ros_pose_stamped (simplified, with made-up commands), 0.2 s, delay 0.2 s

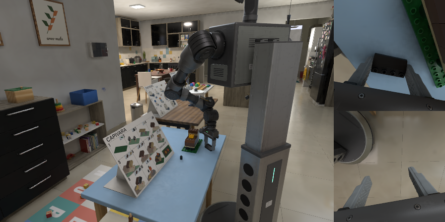R 241 -381 141, 0 0 -100, 78 -63 0, 74. L 222 69 18, 0 0 -100, 100 0 0, 63. Base. Camera -670 797 619, 86 -41 -30, -44 -90 -3
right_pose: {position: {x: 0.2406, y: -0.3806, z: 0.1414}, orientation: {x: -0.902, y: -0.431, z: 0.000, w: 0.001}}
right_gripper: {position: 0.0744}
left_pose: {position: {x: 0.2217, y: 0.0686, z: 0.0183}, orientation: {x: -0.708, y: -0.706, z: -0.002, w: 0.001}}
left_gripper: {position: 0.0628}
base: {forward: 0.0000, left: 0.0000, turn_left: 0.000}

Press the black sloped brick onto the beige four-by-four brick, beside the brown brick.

right_pose: {position: {x: 0.2406, y: -0.3801, z: 0.1416}, orientation: {x: -0.902, y: -0.431, z: 0.000, w: 0.001}}
left_pose: {position: {x: 0.2220, y: 0.0691, z: 0.0212}, orientation: {x: -0.707, y: -0.707, z: -0.001, w: 0.001}}
left_gripper: {position: 0.0528}
base: {forward: 0.0002, left: 0.0000, turn_left: 0.000}
